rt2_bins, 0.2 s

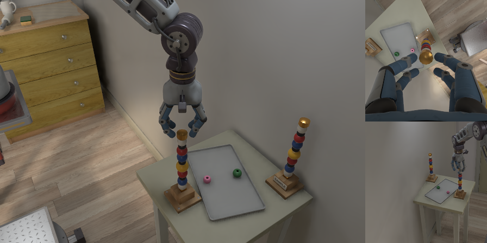R 614 -455 268, -1 1 -100, -86 52 1, 34, tips 18 -25 146, 18 25 146, -18 24 146, -18 -24 146. Camera 297 -957 761, 42 66 -62, 84 -54 0

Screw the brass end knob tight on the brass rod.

0 124 130 128 128 128 192 186 128 128 128 128 128 128 128 129 128 128 127 128
